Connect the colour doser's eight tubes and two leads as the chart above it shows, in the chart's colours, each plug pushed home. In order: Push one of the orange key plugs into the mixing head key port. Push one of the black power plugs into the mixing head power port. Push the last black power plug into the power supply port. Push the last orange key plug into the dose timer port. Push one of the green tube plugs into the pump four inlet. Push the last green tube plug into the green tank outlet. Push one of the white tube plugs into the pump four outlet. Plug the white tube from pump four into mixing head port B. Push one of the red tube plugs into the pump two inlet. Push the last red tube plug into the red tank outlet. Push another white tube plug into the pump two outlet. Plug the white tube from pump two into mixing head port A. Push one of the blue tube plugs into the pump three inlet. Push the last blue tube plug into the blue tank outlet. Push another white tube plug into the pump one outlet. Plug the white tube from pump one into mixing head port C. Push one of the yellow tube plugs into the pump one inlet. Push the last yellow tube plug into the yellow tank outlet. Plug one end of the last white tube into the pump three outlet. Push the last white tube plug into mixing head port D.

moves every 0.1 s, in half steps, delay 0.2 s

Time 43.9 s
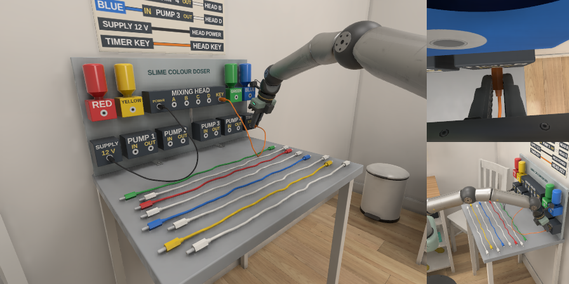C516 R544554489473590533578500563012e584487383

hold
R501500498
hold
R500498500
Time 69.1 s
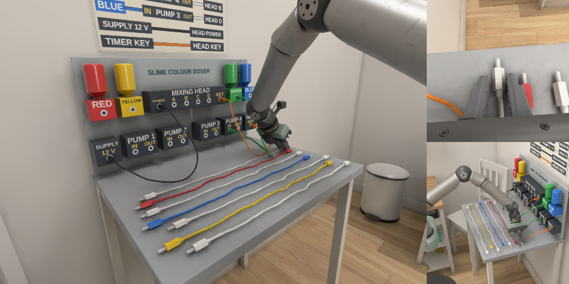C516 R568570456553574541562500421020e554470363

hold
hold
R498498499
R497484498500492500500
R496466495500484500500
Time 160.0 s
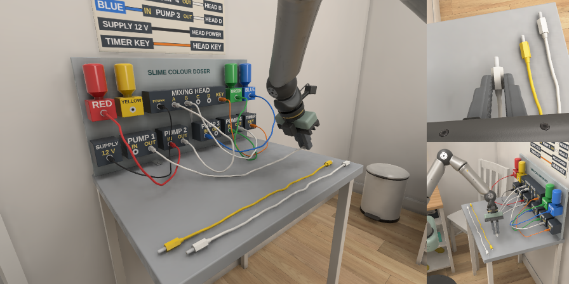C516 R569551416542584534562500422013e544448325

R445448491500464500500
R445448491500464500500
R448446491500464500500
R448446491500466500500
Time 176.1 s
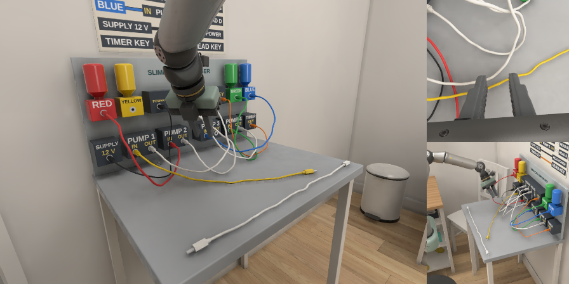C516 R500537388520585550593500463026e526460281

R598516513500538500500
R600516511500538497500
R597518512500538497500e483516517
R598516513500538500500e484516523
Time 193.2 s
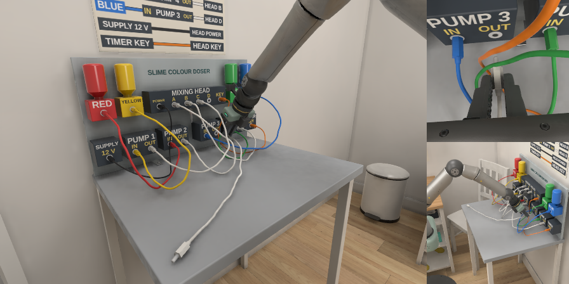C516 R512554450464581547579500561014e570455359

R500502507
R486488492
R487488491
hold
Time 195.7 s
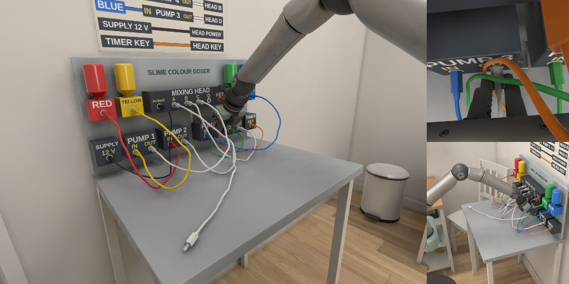C516 R505555459465582546580500560026e564463363

hold
R501498498500498500500
R507484490500492500500
R517466480500484500500
R528452466498476499500
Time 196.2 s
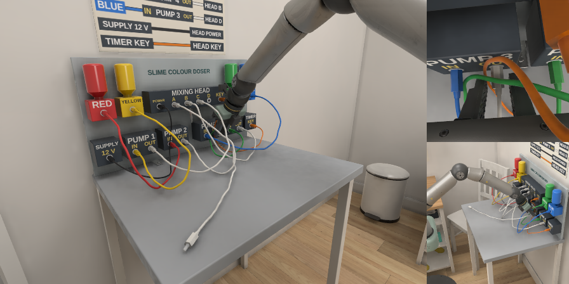C516 R506554459465582546579500562025e566461362

R538446453497468500500
R545448443499464502500
R550452439500464500500e580458473
R544458433498462499500
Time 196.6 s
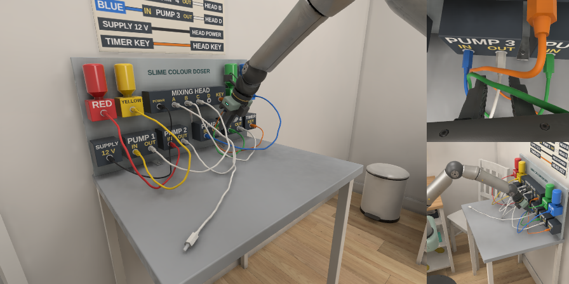C516 R512543450456582537565500576026e583452359

R536464430498462499500
R528472429498464499500
R514482424498462499500
R500494420497462500500
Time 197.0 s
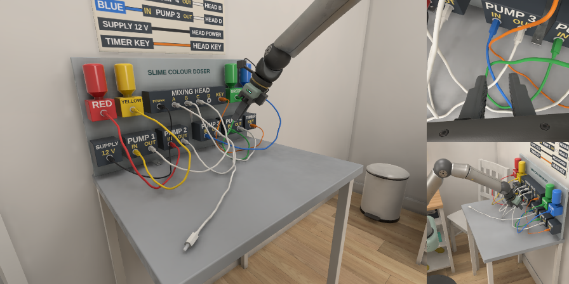C516 R521534435448582525542499591026e596444352

R488504416497462500500
R479510412498462499500
R474514411498464499500
R470516411498464499500
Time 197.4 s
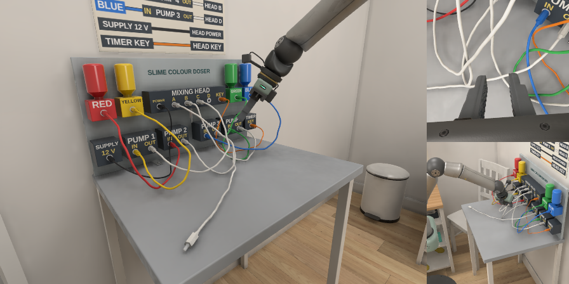C516 R520533417444582508514500599026e601442348

R471516412498464499500
R471516412500464500500
R470516413500464500500
R470516413498464499500
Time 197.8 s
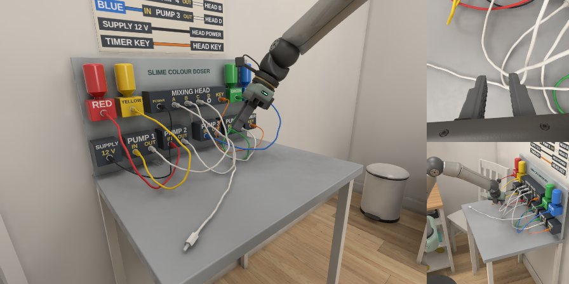C516 R514537398444583492486500599026e601441347

R471516412498462499500
R471514412500462500500
R471514412500464500500
R473516413501464498500
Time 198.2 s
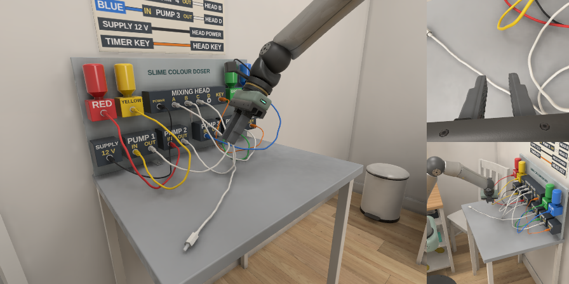C516 R507540378449583477459500591026e599442348

R471516412500464500500
R470516413500464500500
R472516415500464500500
R473522423501466498500
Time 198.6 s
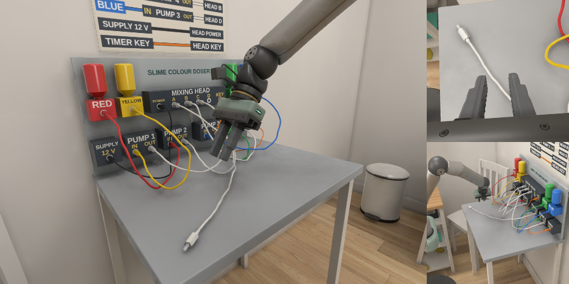C516 R501544358458583464435500576026e593443350

R475530431501466498500
R476544447500466500500
R479554463500468500500
R484554477500474500500
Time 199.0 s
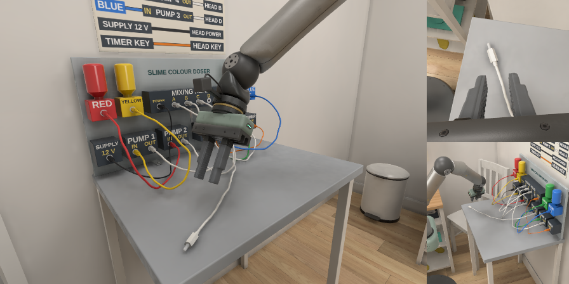C516 R494551341471584454415500553026e583448356

R489544488500480500500
R496526495
R498508499500498500500
hold
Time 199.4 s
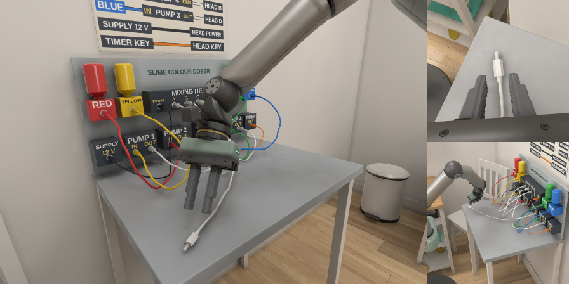C516 R492561337478584450408500540026e576456362

hold
hold
hold
R496512495
R492526487
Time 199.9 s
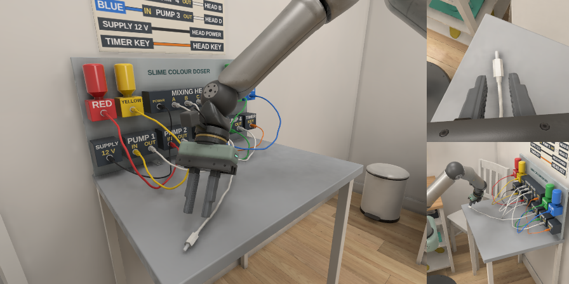C516 R492561337478584450408500540026e576456362

R490532483
R490530483
R493526485
R495522487
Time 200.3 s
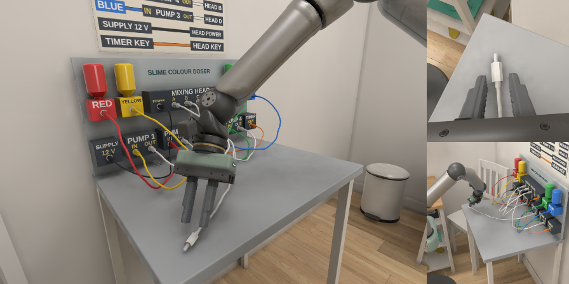C516 R490566335478584450408500540026e572459363

R497514493
hold
R500500500
R498500499500500500475
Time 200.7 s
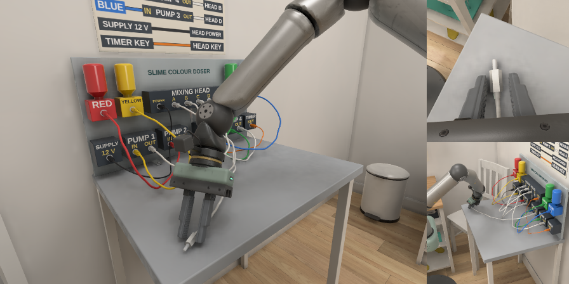C516 R489570333478584450408500540025e570461364

hold
hold
hold
R502490501500504500500
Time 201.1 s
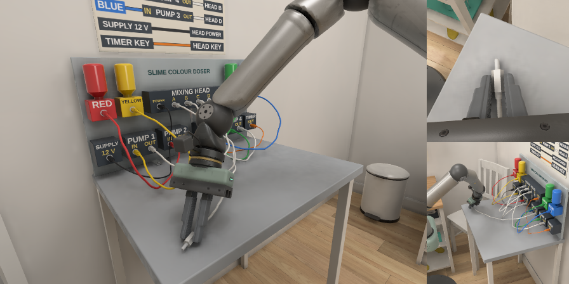C516 R489570332478584450408500540014e569461364

R502470504500512500500
R505452511500520500500
R509440519500528500500
R516440533500532500500
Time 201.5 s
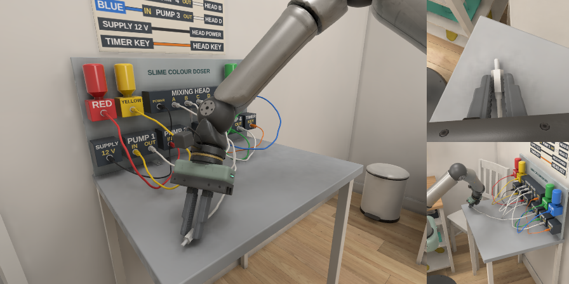C516 R489566333475584452411500546014e573456361

R527450553500534500500
R535458566500536500500
R537458570500536500500
R534458570500536500500
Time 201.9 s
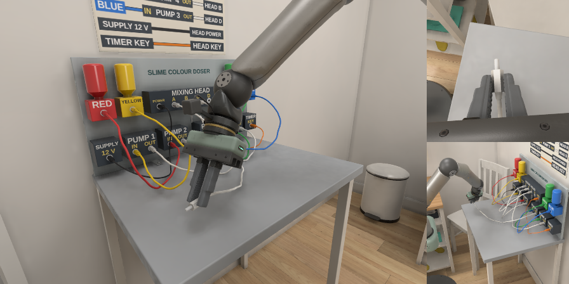C516 R495552344462584461428500569014e586446354

R534460570500536500500e539470461
R534460570500536500500e534470458
R537460570500536500500e529474459
R536462571500536500500e526476460
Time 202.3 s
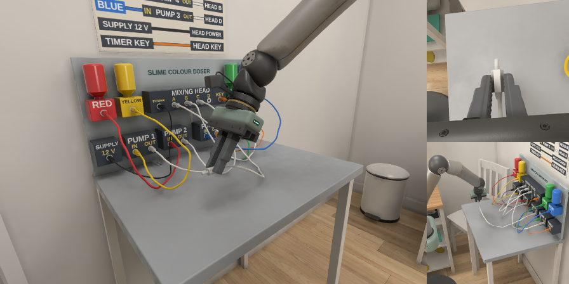C516 R502544358454584471447500585014e596439345

R534462570500536500500e520480460
R536460571500536500500e513482460
R537458570500536500500
R535460568500536500500
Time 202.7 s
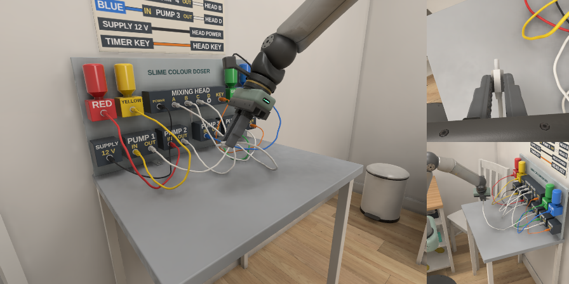C516 R510535374448584485473500596014e600434336

R534462570500536500500
R530464572500536500500
R524466573500536500500
R516474575500536500500
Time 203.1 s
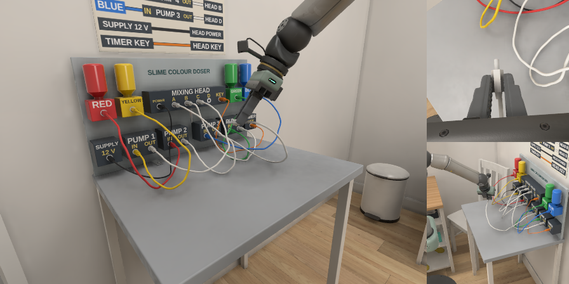C516 R518526389445584500501500600014e601432329

R507480578500536500500
R495486580500536500500
R488492584501536498500
R482496585503536500500
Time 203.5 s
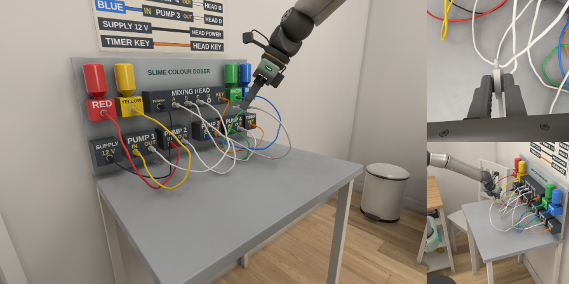C516 R521521406447584514528501596013e599433332

R479498586502538501500
R477500582500536500500
R472502578501534498500
R468502573503534500500
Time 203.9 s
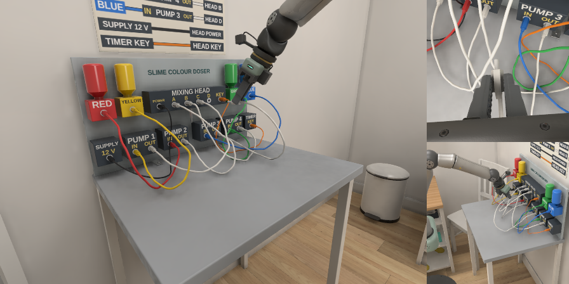C516 R516520427455584530556501583013e591437341

R463504567502534501500
R463506557500528500500
R466508545501522498500
R479506527503516500500
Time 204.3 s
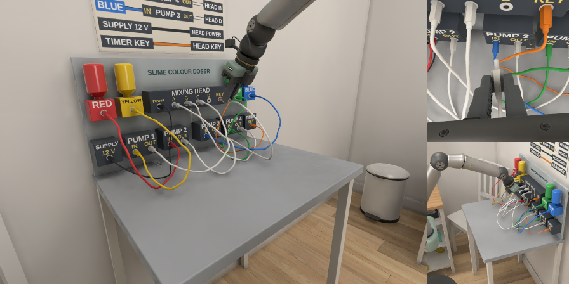C516 R510521441463584539573501568013e578443347

R490502510
hold
hold
hold
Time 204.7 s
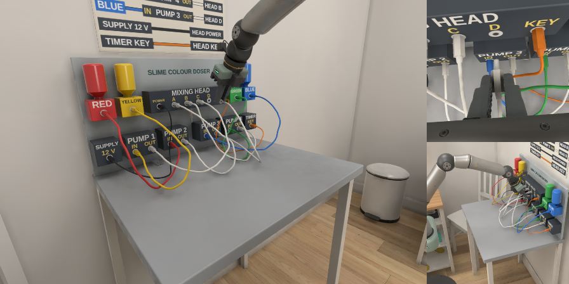C516 R506522446467584543579500561013e574446349

hold
hold
hold
hold
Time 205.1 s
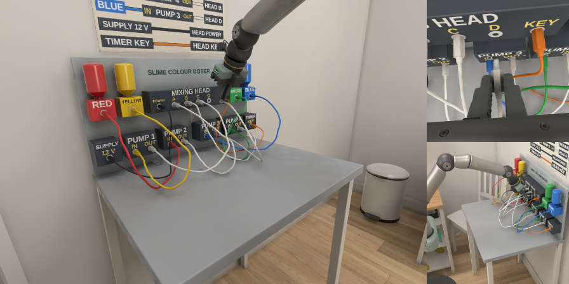C516 R506522446467584543579500561013e574446349

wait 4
R489502516498500499500
R478502531497498498500
R476504534497498498500
R479500530
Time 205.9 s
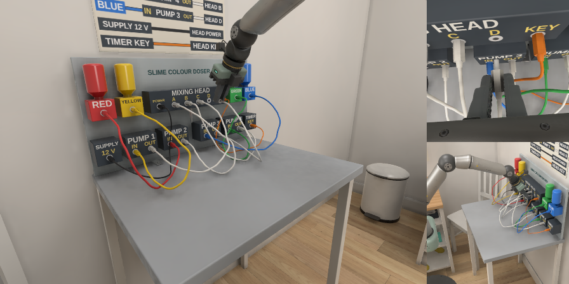C516 R504522449467585542579500562013e572449352

R483500525
R485500521
R482502522
R482502522
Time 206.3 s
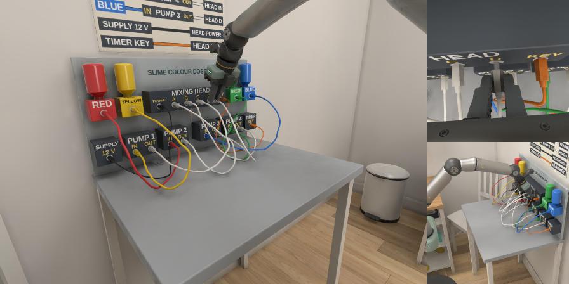C516 R500522455468585541578500562013e568454357

hold
hold
R497502505
R501502498
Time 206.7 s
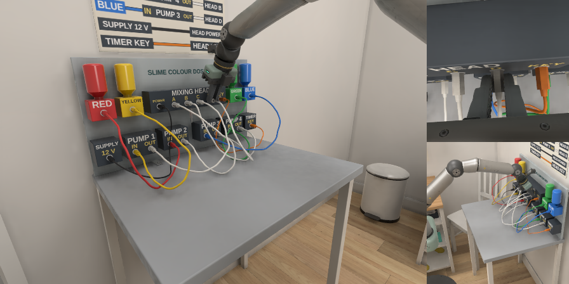C516 R499522456468586540579500562013e567456358

R502502497
hold
hold
R502500497498500499513
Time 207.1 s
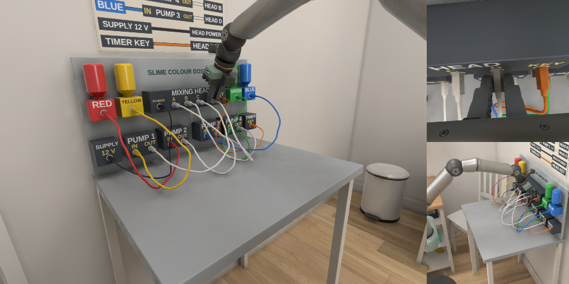C516 R499522456467585542579500562013e568455357

hold
R501500498
hold
R501498498
R506484492
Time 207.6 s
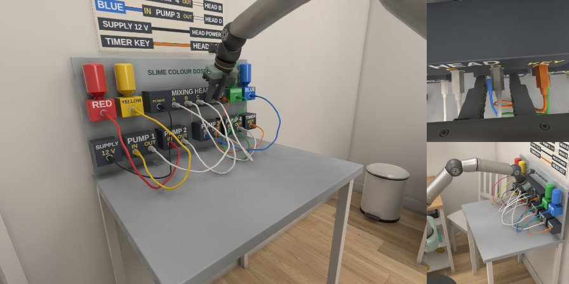C516 R499522455468585541579500562026e568455357

R514468483500500500540
R530462465500500500540
R543464445500500500540
R555476431498500499540
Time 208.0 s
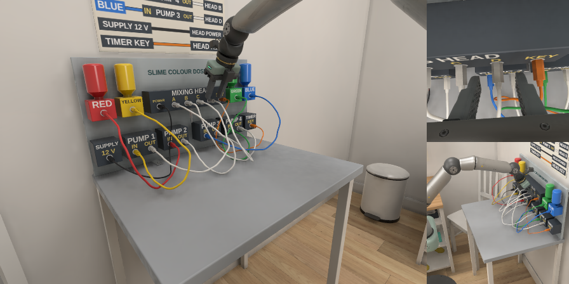C516 R503517451468585541579500562067e571450353

R560490425498500499539
R558496424498500499500
R559496422
R561498423
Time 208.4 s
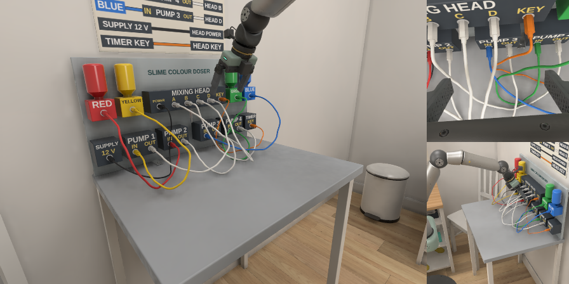C516 R515513435468585541579500562110e581437338

R560498425497500498500
R560496425
R560496425
R558496424
